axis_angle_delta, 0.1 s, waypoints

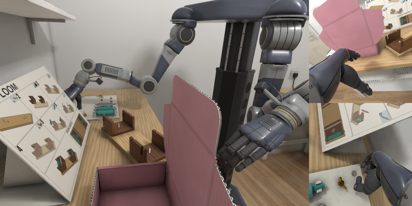R 570 -451 30, 4 -13 -99, 97 25 1, 15, tips 17 26 106, 17 69 108, 6 44 74, -10 40 66, -21 39 60. L 442 257 106, 18 -31 -93, -95 20 -25, 96, tips 15 12 123, 21 -106 124, 4 -106 125, -13 -107 122, -28 -104 102. Base. Camera 869 391 391, -67 -66 -34, -71 70 3

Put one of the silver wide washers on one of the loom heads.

right position: 0.0 0.0 -0.4; rotation: 0.09 -0.92 -0.39 0.3; gripper: 1.5; thumb: 0.0 0.0 -0.1; index: -0.1 0.0 0.0; middle: 0.0 0.0 0.0; ring: 0.0 0.0 -0.1; little: 0.1 0.0 0.0
left position: 0.0 0.0 0.0; rotation: -0.39 -0.92 0.00 0.1
base: 0.0 0.0 0.0
